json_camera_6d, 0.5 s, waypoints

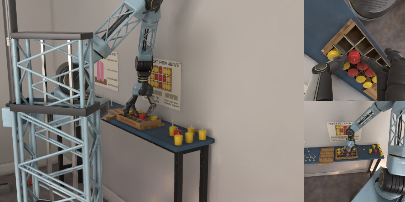R -52 68 2218, -2 98 21, -98 -6 17, 34, tips 0 -30 176, 30 95 175, 0 27 178, -30 95 176. Camera 609, 0 -98 -22
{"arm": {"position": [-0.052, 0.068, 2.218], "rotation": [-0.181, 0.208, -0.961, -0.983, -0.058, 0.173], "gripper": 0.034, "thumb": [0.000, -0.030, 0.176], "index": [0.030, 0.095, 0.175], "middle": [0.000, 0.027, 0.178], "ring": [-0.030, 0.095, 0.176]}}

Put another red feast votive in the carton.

{"arm": {"position": [-0.052, 0.071, 2.218], "rotation": [-0.181, 0.209, -0.961, -0.983, -0.057, 0.173], "gripper": 0.038, "thumb": [0.000, -0.032, 0.176], "index": [0.030, 0.095, 0.176], "middle": [0.000, 0.030, 0.178], "ring": [-0.030, 0.095, 0.176]}}
